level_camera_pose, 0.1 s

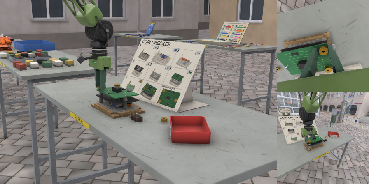R -158 314 1337, 0 100 0, -56 0 83, 32. Base. Camera 1245, 0 24 97, 100 0 0
R460578584500600500444500583032 B500500500

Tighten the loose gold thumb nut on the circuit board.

R460578584500600500418500557032
